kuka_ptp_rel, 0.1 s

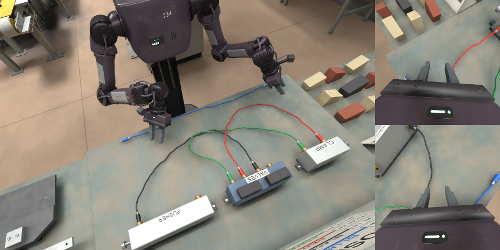R joints 9 24 -27 126 -27 -109 -74, 460 -188 92, 47 -38 -80, -75 -65 -14, 38. L joints -2 16 25 120 -53 -95 -98, 454 447 89, 35 49 -80, 79 -62 -2, 38. Torso joints 741. Base. Camera 893 -139 783, -53 12 -84, 37 92 -10

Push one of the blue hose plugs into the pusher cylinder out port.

R: PTP_REL {A1 -2.77, A2 1.60, A3 1.37, A4 1.35, A5 0.38, A6 -1.58, A7 2.43}
L: PTP_REL {A1 -3.19, A2 0.40, A3 -0.24, A4 1.84, A5 2.35, A6 -0.95, A7 2.64}
SET_torso({t1 1.7})
